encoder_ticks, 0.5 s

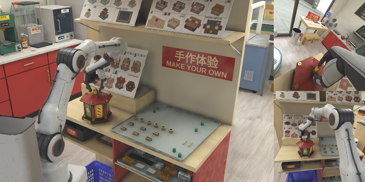R joints 12 29 71 0 111 -144, 634 8 181, -1 0 -100, -6 100 0, 20, tips 21 37 176, 21 97 178, 9 61 105, -14 57 94, -30 56 85. Torso joints 453. Base. Camera -814 -572 831, 90 21 -39, 22 -97 0
2182,2374,2859,2043,3312,412,20,21,37,176,21,97,178,9,61,105,-14,57,94,-30,56,85,453,0,0,2048

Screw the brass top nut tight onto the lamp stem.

2182,2375,2856,2042,3315,415,17,22,37,176,22,90,178,9,61,105,-14,57,94,-30,56,85,453,0,0,2048
